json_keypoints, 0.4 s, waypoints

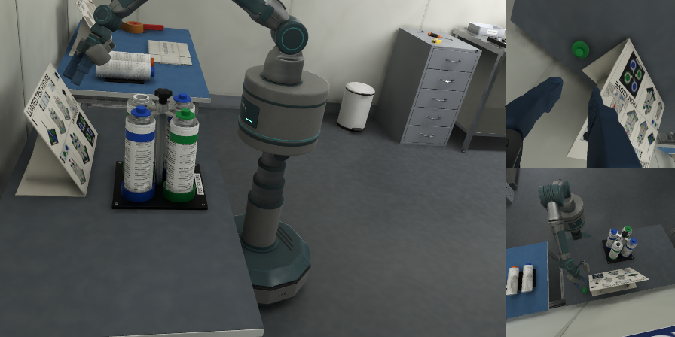R 775 -186 952, 49 16 -86, -28 96 2, 46. Base. Camera 1080 1515 1584, -48 -74 -48, -87 47 15
{"arm": {"points": [715.6, -204.4, 1054.8, 783.9, -217.5, 951.6, 765.7, -153.8, 952.6]}, "base": [0.0, 0.0, 0.000]}

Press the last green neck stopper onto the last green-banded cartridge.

{"arm": {"points": [744.5, -237.1, 929.0, 814.8, -244.6, 826.6, 791.3, -182.7, 827.3]}, "base": [0.0, -0.1, 0.000]}
